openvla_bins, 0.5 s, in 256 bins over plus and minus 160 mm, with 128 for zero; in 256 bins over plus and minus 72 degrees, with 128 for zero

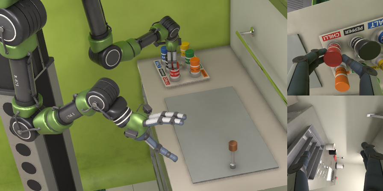R 89 119 1297, 93 30 -23, 9 -77 -63, 126, tips 0 -75 146, 12 74 147, -12 74 147. L 141 -146 2220, 10 84 54, 15 -54 82, 34, tips 0 22 142, 12 -28 146, -12 -30 145. Base. Camera 1246, -10 -82 -57

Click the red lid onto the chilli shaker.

129 128 128 128 128 128 255 128 128 128 128 128 128 128 128 128 127 119 123 128 129 128 90 128 159 142 128 100 137 128 100 136 128 128 128
